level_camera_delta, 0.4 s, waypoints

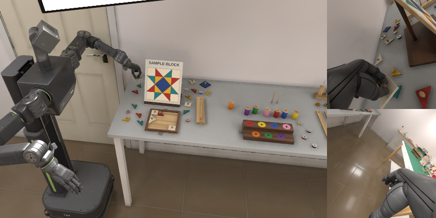R -389 980 679, 0 100 0, 93 0 -36, 81, tips 13 -10 103, 18 89 104, 3 90 105, -11 90 102, -24 88 86. L -198 1106 1646, 1 100 1, -91 1 -41, 5, tips 12 -32 105, 20 -49 105, 6 -49 106, -8 -35 50, -18 -34 45. Base. Camera 1200, -1 65 76, 100 1 0

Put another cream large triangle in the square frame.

R500500500t500500500 L491490382499521501496t500492498i499504499m500504498r500500499l500500500 B500500500
